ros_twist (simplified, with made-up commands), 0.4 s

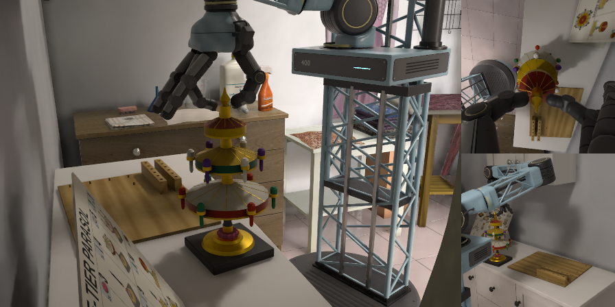R 696 220 1109, -1 0 -100, 98 -21 -1, 29, tips 0 -28 157, 30 121 160, 0 24 159, -30 121 160. Base. Camera 1204 899 1283, -58 -76 -30, -79 61 -2

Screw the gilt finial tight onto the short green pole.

twist: {linear: {x: 0.000, y: 0.004, z: 0.001}, angular: {x: 0.01, y: -0.01, z: 1.51}}
gripper: {position: 0.029}
thumb: {thumb_x: 0.000, thumb_y: 0.000, thumb_z: 0.000}
index: {index_x: 0.000, index_y: 0.003, index_z: -0.002}
middle: {middle_x: 0.000, middle_y: 0.003, middle_z: 0.003}
ring: {ring_x: 0.000, ring_y: 0.002, ring_z: -0.002}
cmd_vel: {linear: {x: 0.000, y: 0.000}, angular: {z: 0.000}}
